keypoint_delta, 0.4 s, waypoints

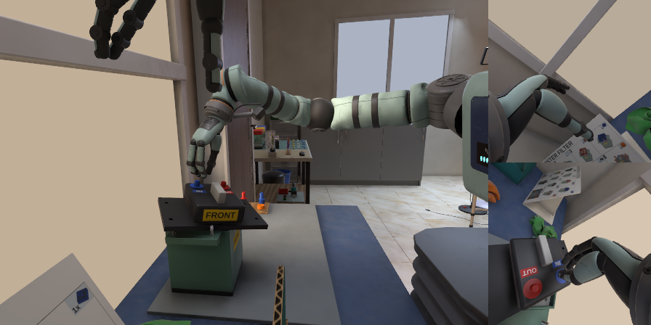R -89 151 609, -11 99 9, -56 1 -83, 10, tips 13 28 104, 20 50 105, 5 51 105. L -72 -31 275, -33 94 5, 93 34 -14, 81, tips 13 10 103, 18 -89 104, 3 -90 105. Base. Camera 413, -1 22 98, 100 4 0

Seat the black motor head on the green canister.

R504505510485500495506499476t500500500i500500500m500500500 L501500500499499499499499499 B500500500
